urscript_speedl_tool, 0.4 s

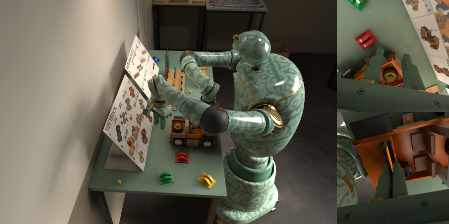R 179 888 921, -1 100 0, -100 -1 8, 3. L -40 801 820, 0 100 0, -67 0 74, 31. Base. Camera 1017, 0 66 75, 100 0 0

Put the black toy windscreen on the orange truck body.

speedl(in_tool([0.000, 0.000, 0.028, 0.00, 0.00, 0.00]), a=5) # right
rq_move(254) # right
speedl(in_tool([0.000, 0.000, 0.000, 0.00, 0.00, 0.00]), a=5) # left
rq_move(184) # left
set_base([0.000, 0.000, 0.000])
